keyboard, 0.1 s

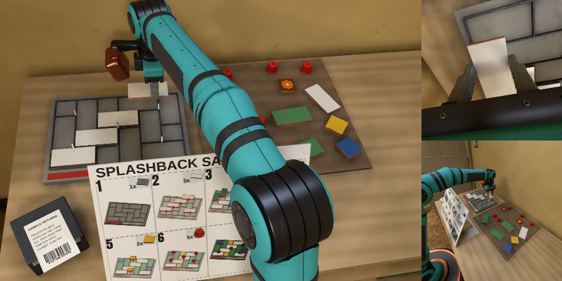R -102 795 753, -1 100 2, 15 2 -99, 49. Base. Camera 884, 5 81 59, 100 -6 0

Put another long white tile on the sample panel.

> a3 f5 x9
